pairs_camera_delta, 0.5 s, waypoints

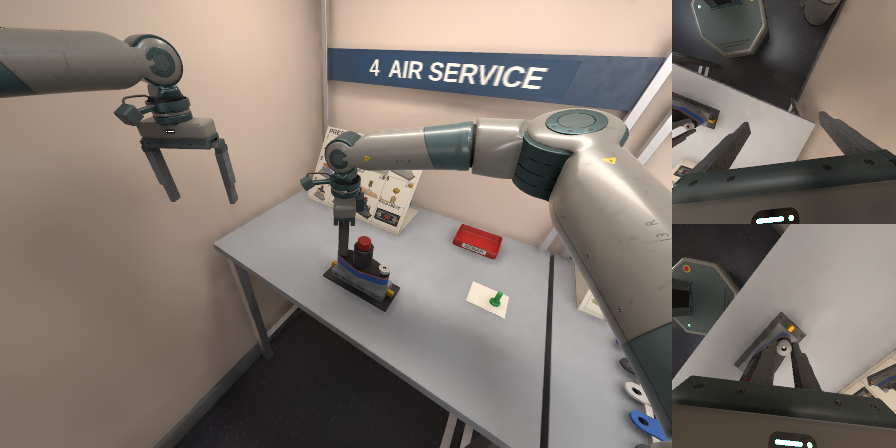R 20 59 663, 0 80 61, 3 -60 80, 26. L -304 -64 566, 0 80 60, -100 -4 5, 128. Base. Camera 1403, 0 -80 -60

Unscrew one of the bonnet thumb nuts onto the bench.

R: position x=+0 y=+0 z=+0 rotation rx=+0.5 ry=-58.5 rz=-44.7 grip=-26 | L: position x=+0 y=+0 z=+0 rotation rx=+0.1 ry=+0.0 rz=+0.1 | base forward=+0 left=+0 turn_left=+0.0
